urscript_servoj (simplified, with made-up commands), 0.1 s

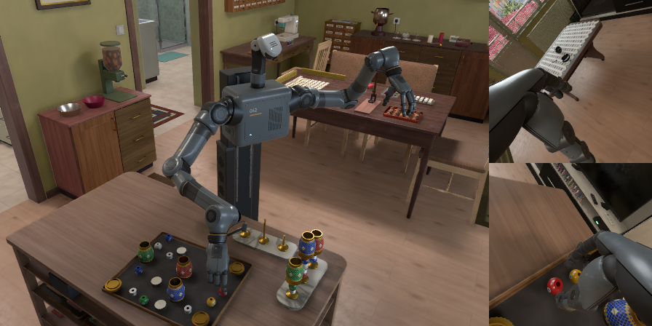R joints 17 52 -20 88 26 -64 53, 621 -464 61, 0 0 -100, 86 -51 -1, 24, tips 17 18 124, 26 74 125, 6 43 74, -13 40 66. L joints 0 77 47 120 85 -103 20, 422 462 445, 0 0 -100, -100 0 0, 96, tips 17 13 122, 29 -106 123, 6 -107 125, -18 -107 121. Torso joints 675. Camera 1442 -857 1020, -76 43 -49, 49 87 2
right: servoj([0.2960, 0.9162, -0.3536, 1.5321, 0.4606, -1.1184, 0.9275])
right: rq_move(191)
right: set_thumb([0.017, 0.018, 0.124])
right: set_index([0.026, 0.074, 0.125])
right: set_middle([0.006, 0.043, 0.074])
right: set_ring([-0.013, 0.040, 0.066])
left: servoj([-0.0072, 1.3365, 0.8267, 2.0978, 1.4895, -1.8014, 0.3573])
left: rq_move(0)
left: set_thumb([0.017, 0.013, 0.122])
left: set_index([0.029, -0.106, 0.123])
left: set_middle([0.006, -0.107, 0.125])
left: set_ring([-0.018, -0.107, 0.121])
set_torso([0.675])

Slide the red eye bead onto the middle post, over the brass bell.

right: servoj([0.2896, 0.8965, -0.3681, 1.5031, 0.4362, -1.0866, 0.9336])
right: rq_move(190)
right: set_middle([0.006, 0.044, 0.074])
right: set_ring([-0.013, 0.040, 0.067])
